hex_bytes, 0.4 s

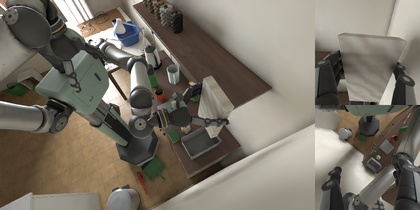R -296 330 351, 0 100 0, 33 0 94, 126, tips 0 -75 145, 23 74 147, 0 74 147, -23 74 147. L 103 422 237, 94 11 31, 31 -1 -95, 117, tips 0 73 146, 23 -62 147, 0 -62 147, -23 -62 147. Camera 1983, -14 85 50, 99 17 0

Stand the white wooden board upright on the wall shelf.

8027FD800800800800000800800800800800800800800800800800800C5665B8E4800800800313800800800800800800800800800800800800
